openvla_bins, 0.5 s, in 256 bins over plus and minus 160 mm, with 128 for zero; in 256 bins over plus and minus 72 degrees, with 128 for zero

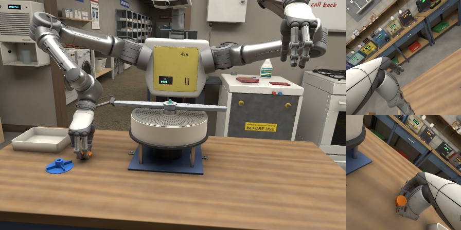R -297 131 883, -4 95 31, -6 31 -95, 25, tips 15 28 134, 26 70 135, 7 69 135, -11 47 60. L 308 -148 682, -4 95 31, 6 -31 95, 104, tips 9 10 133, 26 -112 135, 6 -113 135, -11 -44 71. Base. Camera 1245, 4 -95 -31

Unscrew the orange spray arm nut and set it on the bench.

128 128 127 128 128 128 74 129 110 133 129 138 130 128 138 131 128 128 128 128 128 128 128 128 128 255 128 128 128 128 128 128 128 128 128 128 128 128 128 128 128
